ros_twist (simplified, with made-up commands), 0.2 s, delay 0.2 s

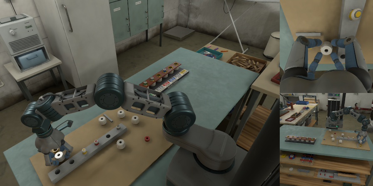R 566 417 51, 0 0 -100, -66 75 0, 46, tips 0 -33 157, 33 0 157, 0 33 157, -33 0 157. Base. Camera -34 474 771, 56 -54 -64, -72 -69 -4

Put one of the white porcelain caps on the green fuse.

twist: {linear: {x: 0.001, y: 0.000, z: -0.002}, angular: {x: 0.00, y: 0.00, z: 0.00}}
gripper: {position: 0.038}
thumb: {thumb_x: 0.000, thumb_y: 0.022, thumb_z: 0.003}
index: {index_x: -0.014, index_y: 0.000, index_z: 0.002}
middle: {middle_x: 0.000, middle_y: -0.019, middle_z: 0.002}
ring: {ring_x: 0.019, ring_y: 0.000, ring_z: 0.002}
cmd_vel: {linear: {x: 0.000, y: 0.000}, angular: {z: 0.00}}
